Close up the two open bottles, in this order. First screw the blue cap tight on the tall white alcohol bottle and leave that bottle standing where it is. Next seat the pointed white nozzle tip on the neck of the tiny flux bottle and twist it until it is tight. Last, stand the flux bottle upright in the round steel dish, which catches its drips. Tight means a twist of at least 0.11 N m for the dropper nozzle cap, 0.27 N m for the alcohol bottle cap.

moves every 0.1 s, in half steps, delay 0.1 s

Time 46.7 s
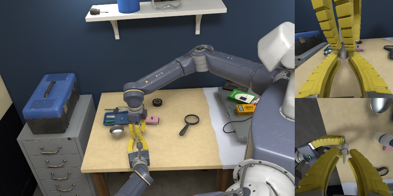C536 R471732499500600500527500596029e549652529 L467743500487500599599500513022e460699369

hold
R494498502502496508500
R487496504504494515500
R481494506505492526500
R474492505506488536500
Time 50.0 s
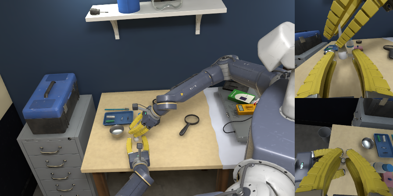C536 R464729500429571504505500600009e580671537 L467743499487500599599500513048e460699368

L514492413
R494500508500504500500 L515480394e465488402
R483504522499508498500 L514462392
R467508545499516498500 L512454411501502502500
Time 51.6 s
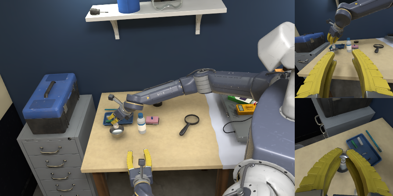C536 R434741541441571538554500584009e552678523 L471733468488500599599500512048e449694338

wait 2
R500512500
R500524500
R499538498
R500542500
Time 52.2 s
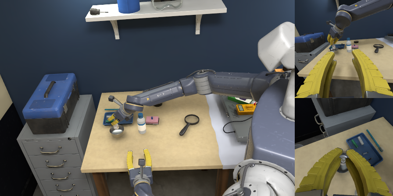C536 R433744541441571538554500584009e552680522 L471733468488500599599500512048e449694338

R500536500
R502526499
R502516499
R500510500e498498499
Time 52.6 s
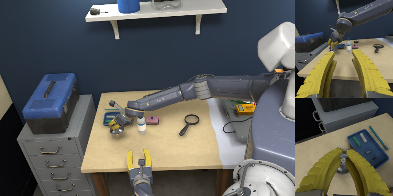C536 R434751541441571538554500584009e551684520 L471733468488500599599500512048e449694338

hold
hold
hold
R500500500
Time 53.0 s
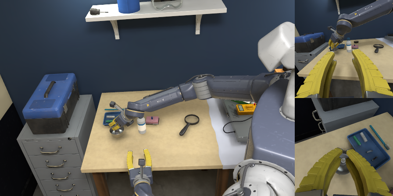C536 R434752541441571538554500584009e551684520 L471733468488500599599500512048e449694338

hold
hold
hold
R500500500500500500523
hold
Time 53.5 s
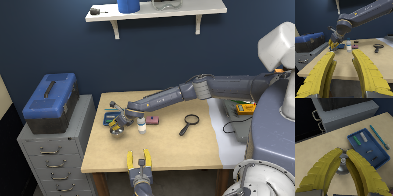C536 R434752541441571538554500584009e551684520 L471733468488500599599500512048e449694338

hold
hold
hold
hold
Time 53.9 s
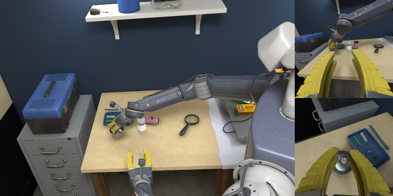C536 R434752541441571538554500584034e551684520 L471733468488500599599500512048e449694338

R502498499
R505494496
R510484493e509480516
R518470489e512460528
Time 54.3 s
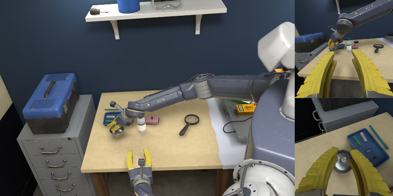C536 R434751541441571538554500584033e551684520 L471733468488500599599500512048e449694338

R523456485e516446535
R527446484e519440536
R530436483e521434538
R536420479e526428538
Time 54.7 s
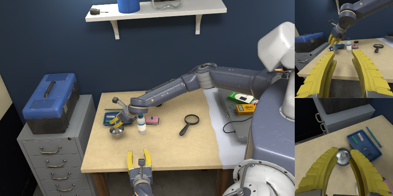C536 R439742537440570538554500584033e555674527 L471733468488500599599500512048e449694338

R539408478e532430537
R539404476e532436532
R534414480e528444525
R525438484
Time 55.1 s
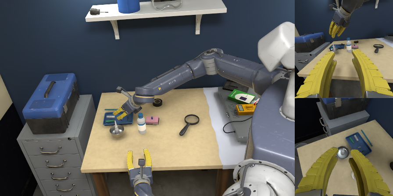C536 R447723532440570538554500584033e561660534 L471733468488500599599500512048e449694338

R514462492
R505484496
hold
hold
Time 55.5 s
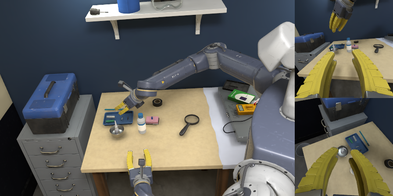C536 R450716531441571538554500584033e564654536 L471733468488500599599500512048e449694338

hold
hold
hold
hold
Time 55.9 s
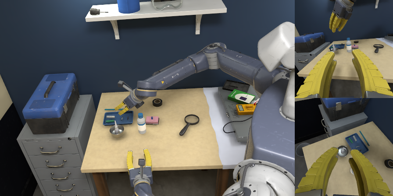C536 R450716531441571538554500584033e564654536 L471733468488500599599500512048e449694338

hold
hold
hold
hold
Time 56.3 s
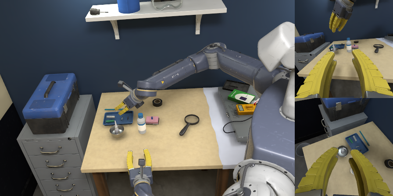C536 R450716531441571538554500584033e564654536 L471733468488500599599500512048e449694338

done
